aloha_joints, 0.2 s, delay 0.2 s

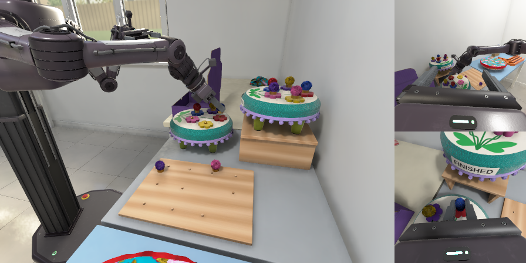R joints 79 36 -82 79 -50 -31 -67, 719 -155 161, 68 7 -73, 9 -100 0, 21. L joints 15 25 18 140 -74 -4 -113, 445 92 402, 56 -83 -7, -83 -55 -12, 110. Torso joints 704. Base. Camera 564 -860 414, 8 89 -44, 99 -10 -2
[0.256, 0.445, 0.319, 2.437, -1.287, -0.071, -1.975, 1.00, 1.379, 0.630, -1.436, 1.378, -0.866, -0.542, -1.178, 0.19, 0.704, 0.000, 0.000, 0.000]

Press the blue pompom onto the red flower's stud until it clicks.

[0.256, 0.445, 0.319, 2.437, -1.287, -0.071, -1.975, 1.00, 1.376, 0.620, -1.438, 1.375, -0.864, -0.547, -1.174, 0.12, 0.704, 0.000, 0.000, 0.000]
